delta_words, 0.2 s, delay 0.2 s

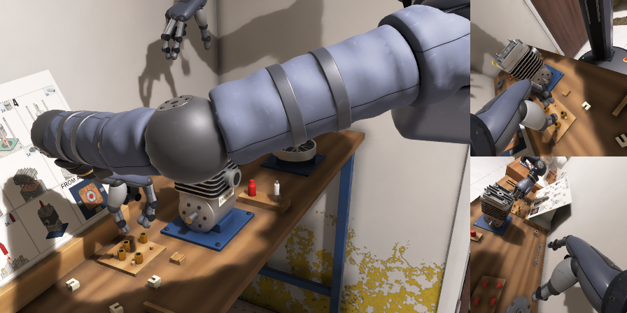R -114 288 1237, 0 100 0, -69 0 -73, 96, tips 15 -12 123, 24 104 125, 7 106 125, -10 40 66, -21 39 59. L -183 486 775, 0 100 0, -75 0 -66, 21, tips 15 -29 124, 24 -65 126, 6 -65 126, -10 -40 66, -22 -39 60. Base. Camera 1380, -1 42 91, 100 1 0

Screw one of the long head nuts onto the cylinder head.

R right 0t500500500i500502499m500500500r500500500l500500500 L down 13 open 1t500500500i500500500m500500500r500500500l500500500 B500500500
